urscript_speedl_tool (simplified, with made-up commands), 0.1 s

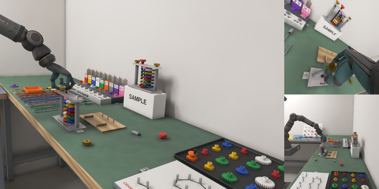R -304 217 953, 0 100 1, 100 -1 9, 11, tips 13 23 90, 15 55 90, 5 38 53. Base. Camera 333, 1 22 98, 100 -7 0

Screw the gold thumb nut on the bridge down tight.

speedl(in_tool([0.000, 0.000, 0.000, 0.00, -0.02, 0.49]), a=5)
rq_move(255)
set_thumb([0.000, 0.000, 0.000])
set_index([0.000, 0.000, 0.000])
set_middle([0.000, 0.000, 0.000])
set_base([0.000, 0.000, 0.00])
